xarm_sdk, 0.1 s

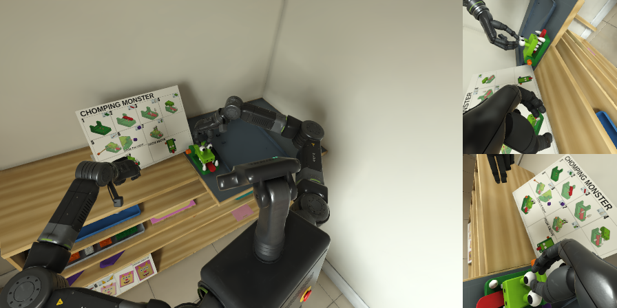R 581 -253 928, 0 0 -100, 80 60 0, 12, tips 15 35 125, 24 59 126, 7 65 129, -10 40 66, -22 39 60. L 618 82 903, 47 0 -88, 0 100 0, 34, tips 15 -22 124, 23 -71 125, 6 -72 125, -10 -40 66, -22 -39 59. Base. Camera -25 289 1663, 46 -56 -69, -69 -71 12
right.set_servo_cartesian([580.9, -252.7, 928.1, 179.9, -0.1, 126.7])
right.set_gripper_position(109)
right.move_thumb(15.0, 34.5, 124.5)
right.move_index(24.1, 58.7, 125.9)
right.move_middle(6.8, 64.9, 128.9)
right.move_ring(-10.0, 40.2, 66.2)
right.move_little(-21.7, 39.1, 59.7)
left.set_servo_cartesian([618.1, 81.8, 902.9, -179.8, 28.1, -179.8])
left.set_gripper_position(301)
left.move_thumb(15.1, -22.4, 124.5)
left.move_index(23.4, -71.1, 125.5)
left.move_middle(6.3, -71.6, 125.5)
left.move_ring(-10.2, -40.0, 66.3)
left.move_little(-21.8, -38.6, 59.4)
base.move(0.0, 0.0, 0.0)

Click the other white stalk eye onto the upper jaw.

right.set_servo_cartesian([580.5, -252.5, 929.7, 179.9, -0.1, 126.7])
right.set_gripper_position(74)
right.move_thumb(15.0, 34.9, 124.2)
right.move_index(24.1, 58.4, 125.8)
right.move_middle(6.6, 58.0, 125.4)
right.move_ring(-10.1, 40.2, 66.3)
right.move_little(-21.5, 39.1, 59.8)
left.set_servo_cartesian([617.6, 82.0, 903.2, -179.8, 28.1, -179.8])
left.set_gripper_position(306)
left.move_thumb(14.5, -22.6, 124.5)
left.move_middle(6.3, -71.8, 125.5)
left.move_ring(-10.3, -40.0, 66.4)
left.move_little(-21.5, -38.6, 59.4)
base.move(0.1, -0.1, 0.0)
